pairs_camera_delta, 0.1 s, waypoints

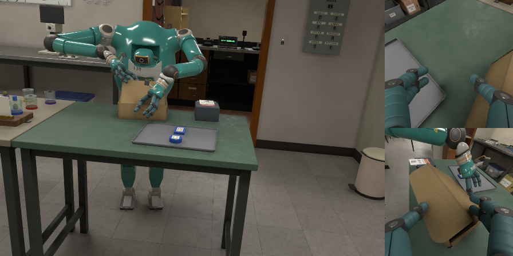R -309 -247 1754, 70 66 -26, -39 6 -92, 79, tips 0 -49 146, 12 47 147, -12 47 146. L -235 -77 1589, -56 81 -18, -60 -25 76, 78, tips 0 48 145, 12 -47 146, -12 -47 147. Base. Camera 1334, 7 -95 -32

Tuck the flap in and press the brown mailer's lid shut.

R: position x=+0 y=+23 z=-9 rotation rx=-7.3 ry=-0.5 rz=+2.9 grip=-1 thumb thumb_x=+0 thumb_y=+1 thumb_z=-1 index index_x=+0 index_y=+0 index_z=+0 middle middle_x=+0 middle_y=-1 middle_z=+0 | L: position x=-1 y=-3 z=+8 rotation rx=+0.4 ry=-0.7 rz=+0.1 grip=-1 thumb thumb_x=+0 thumb_y=+0 thumb_z=+0 index index_x=+0 index_y=+0 index_z=+0 middle middle_x=+0 middle_y=+1 middle_z=+0 | base forward=+0 left=+0 turn_left=+0.0
